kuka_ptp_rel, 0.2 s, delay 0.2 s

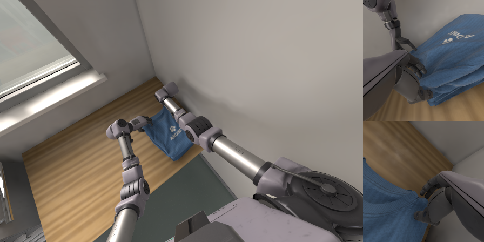R joints 48 -12 28 -7 -55 -4, 650 -123 87, -26 -7 -96, 93 25 -27, 44, tips 15 16 124, 23 75 126, 5 75 125, -14 78 123, -34 77 110. L joints 24 -7 70 40 -80 -70, 545 72 90, 1 -20 -98, -32 93 -19, 45, tips 15 -17 125, 23 -77 126, 5 -76 126, -14 -78 122, -34 -77 110. Torso joints 567. Base. Camera 210 -24 875, 33 -16 -93, -43 -90 0

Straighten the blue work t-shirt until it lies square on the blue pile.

R: PTP_REL {A1 0.03, A2 -0.06, A3 0.21, A4 -0.04, A5 -0.25, A6 0.03}
R: GRIP(50.5)
R: SET_index({index_x -0.1, index_y -1.1, index_z -0.2})
L: PTP_REL {A1 -0.22, A2 0.32, A3 0.72, A4 0.26, A5 -0.47, A6 0.24}
L: GRIP(50.4)
